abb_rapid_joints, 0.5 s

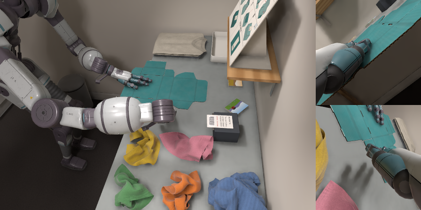R joints 79 29 -41 55 87 -84 -111, 887 -245 853, 37 10 -92, -40 91 -6, 35, tips 72 128 92, 38 178 119, 6 189 126. L joints 20 25 -37 123 -28 -65 45, 575 97 745, 39 13 -91, -92 6 -38, 35, tips 72 -128 92, 37 -177 120, 6 -190 126. Torso joints 473. Base. Camera 1023 -957 1728, -19 68 -71, 98 21 -7
T_ROB_R: MoveAbsJ [79.5,29.3,-41.1,55.5,86.8,-83.8,-111.2], vmax, fine, tool0;
T_ROB_R: g_MoveTo 35.2;
T_ROB_R: Set_thumb [71.9,127.8,91.8];
T_ROB_R: Set_index [37.7,177.5,119.4];
T_ROB_R: Set_middle [6.4,189.3,125.9];
T_ROB_L: MoveAbsJ [20.4,25.1,-36.6,122.8,-28.3,-64.6,44.6], vmax, fine, tool0;
T_ROB_L: g_MoveTo 35.1;
T_ROB_L: Set_thumb [72.1,-127.9,91.7];
T_ROB_L: Set_index [37.5,-177.1,119.5];
T_ROB_L: Set_middle [6.2,-189.8,125.9];
Set_torso [473.0];
Set_base [0.0,0.0,0.0];

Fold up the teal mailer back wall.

T_ROB_R: MoveAbsJ [79.5,29.2,-41.1,55.3,86.8,-83.8,-111.3], vmax, fine, tool0;
T_ROB_R: g_MoveTo 34.8;
T_ROB_R: Set_index [37.5,177.3,119.6];
T_ROB_R: Set_middle [6.3,189.2,126.0];
T_ROB_L: MoveAbsJ [17.1,23.8,-36.4,118.5,-43.3,-54.2,53.3], vmax, fine, tool0;
T_ROB_L: g_MoveTo 36.2;
T_ROB_L: Set_thumb [75.1,-124.5,93.8];
T_ROB_L: Set_index [36.9,-173.3,124.3];
T_ROB_L: Set_middle [6.1,-189.4,125.6];
Set_base [0.2,0.0,0.0];
